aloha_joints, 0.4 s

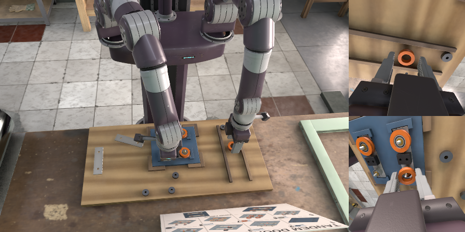R joints -19 53 22 70 7 50 -76, 445 -33 64, -28 -1 -96, 96 1 -28, 37. L joints 4 37 34 95 -1 14 -94, 418 217 47, 0 0 -100, -100 0 0, 52. Torso joints 776. Base. Camera 938 -75 899, -61 8 -79, 10 100 3
[0.075, 0.641, 0.595, 1.658, -0.015, 0.244, -1.632, 0.55, -0.338, 0.925, 0.389, 1.220, 0.114, 0.879, -1.325, 0.39, 0.776, 0.000, 0.000, 0.000]

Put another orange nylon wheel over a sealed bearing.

[0.075, 0.641, 0.595, 1.658, -0.015, 0.244, -1.632, 0.55, -0.336, 0.934, 0.394, 1.217, 0.114, 0.867, -1.328, 0.29, 0.776, 0.000, 0.000, 0.000]
